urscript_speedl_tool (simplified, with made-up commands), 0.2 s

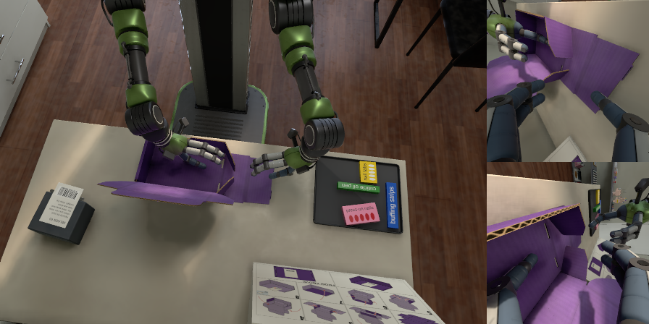R -79 970 412, 83 50 -24, 48 -87 -14, 97, tips 0 -55 146, 12 58 147, -12 58 147. L 82 946 371, -76 64 -11, 64 77 7, 69, tips 0 44 146, 12 -42 147, -12 -42 146. Base. Camera 1034, 2 92 39, 100 -2 0

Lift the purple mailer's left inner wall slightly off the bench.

right: speedl(in_tool([0.000, 0.000, 0.002, 0.00, 0.00, 0.00]), a=5)
right: rq_move(0)
right: set_thumb([0.000, -0.002, -0.006])
right: set_index([0.000, 0.000, 0.000])
right: set_middle([0.000, 0.000, 0.000])
left: speedl(in_tool([0.030, 0.074, -0.002, -0.06, 0.37, 0.24]), a=5)
left: rq_move(115)
left: set_thumb([0.000, 0.000, 0.000])
left: set_index([0.000, 0.000, 0.000])
left: set_middle([0.000, 0.000, 0.000])
set_base([0.000, 0.000, 0.00])
